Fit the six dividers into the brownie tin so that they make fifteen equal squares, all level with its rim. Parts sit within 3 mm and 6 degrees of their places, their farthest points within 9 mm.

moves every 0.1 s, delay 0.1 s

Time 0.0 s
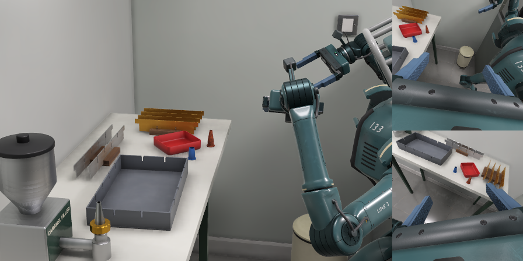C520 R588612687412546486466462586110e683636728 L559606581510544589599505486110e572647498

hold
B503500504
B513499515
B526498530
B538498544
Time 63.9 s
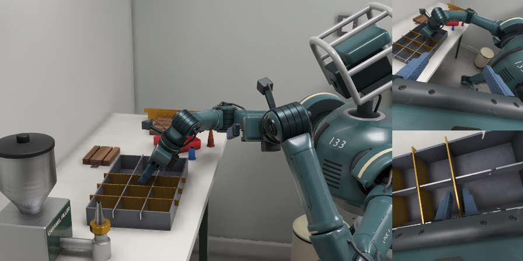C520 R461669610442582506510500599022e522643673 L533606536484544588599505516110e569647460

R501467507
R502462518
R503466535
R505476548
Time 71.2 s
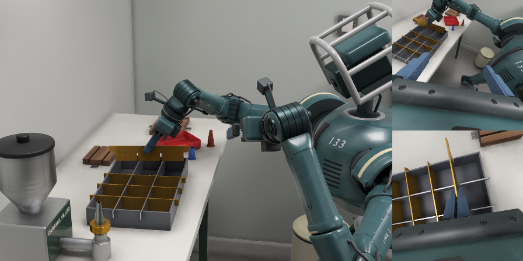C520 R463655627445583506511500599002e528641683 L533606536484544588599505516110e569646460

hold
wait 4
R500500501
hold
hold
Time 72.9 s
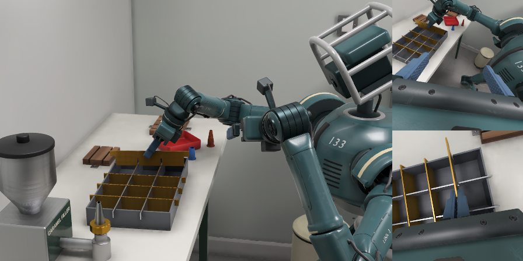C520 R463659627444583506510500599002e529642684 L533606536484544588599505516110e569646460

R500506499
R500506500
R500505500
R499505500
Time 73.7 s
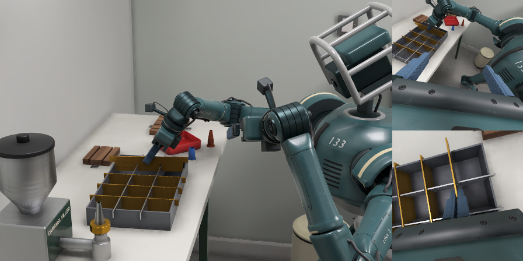C520 R463664627444583506510500599002e530644685 L533606536484544588599505516110e569646460

R500505500500500502500
R501505500500500502500
R501505500500500503500
R501505500
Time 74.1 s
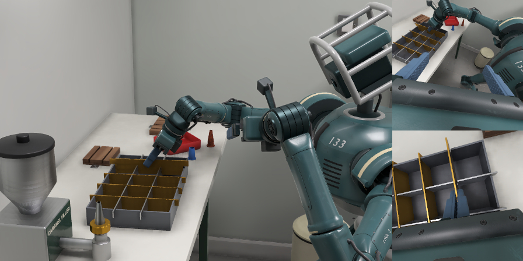C520 R463666627441581506510501599002e531645686 L533606536484544588599505516110e569646460

R501505500
R500505500
R500506500
R500506501
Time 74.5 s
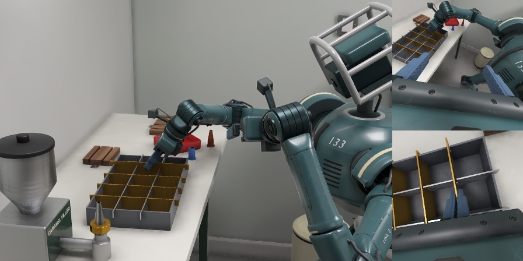C520 R463668627441580505510501599002e532646686 L533606536484544588599505516110e569646460

R500506500
R500505500
hold
hold
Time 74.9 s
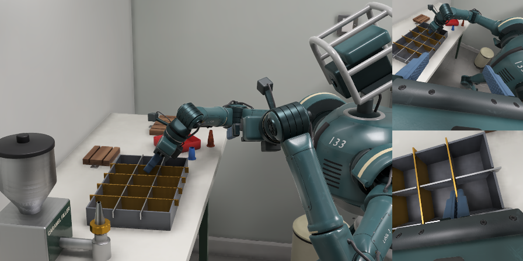C520 R463670627441580505510501599002e532647687 L533606536484544588599505516110e569646460

hold
hold
R500501500500500500536
hold
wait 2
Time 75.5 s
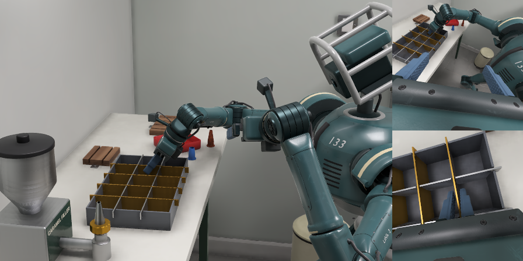C520 R463670627441580505510501599021e532647687 L533606536484544588599505516110e569646460

hold
hold
R500499500
R500496500
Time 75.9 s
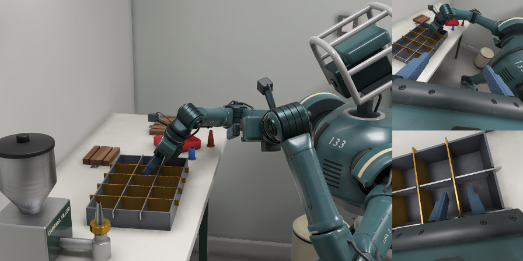C520 R463670627441580505510501599038e532647687 L533606536484544588599505516110e569646460

R500491500
R501482500
R502474499
R507465499
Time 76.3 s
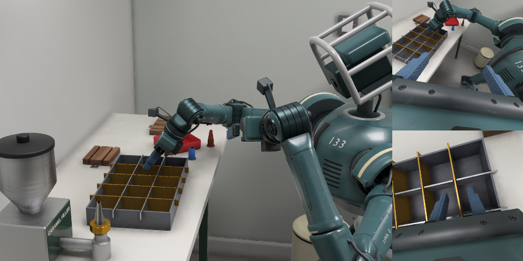C520 R463663627441580505510501599038e531645686 L533606536484544588599505516110e569646460

R513460498
R518460498
R520465498e497482498
R519472498e500480502
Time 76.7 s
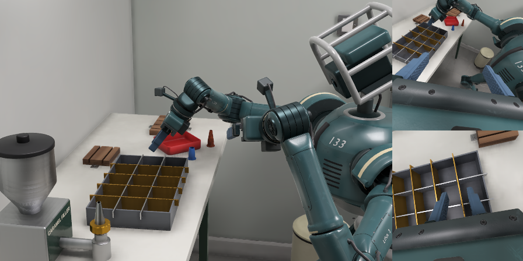C520 R470647626441580505510501599038e529638685 L533606536484544588599505516110e569646460

R516479498e501480503
R511486498e502485502
R506492499e502488502
R503496500
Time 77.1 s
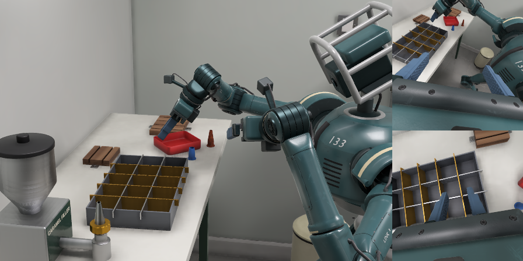C520 R475641626441580506510501599038e530631686 L533606536484544588599505516110e570647460

hold
hold
hold
hold
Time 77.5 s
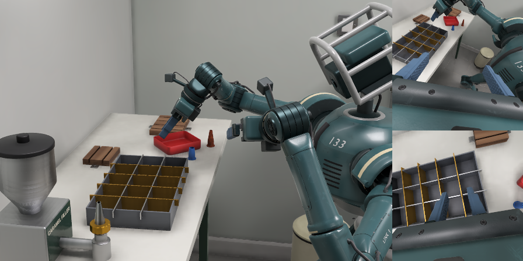C520 R476640626441580506510501599038e530630686 L533606536484544588599505516110e569646460

hold
hold
hold
hold
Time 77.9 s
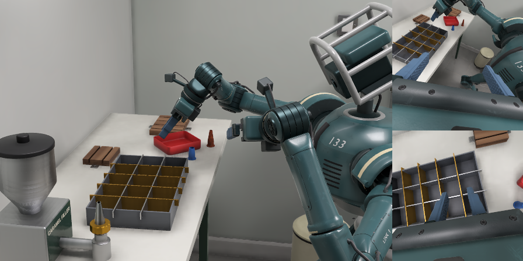C520 R476640626441580506510501599038e530630686 L533606536484544588599505516110e569646460

hold
hold
hold
hold
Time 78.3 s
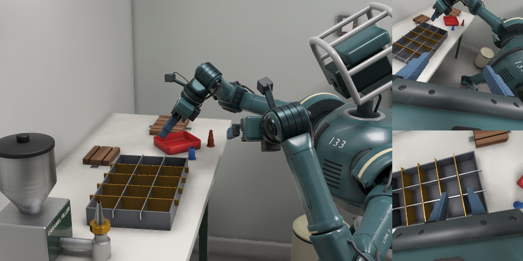C520 R476640626441580506510501599038e530630686 L533606536484544588599505516110e569646460

done
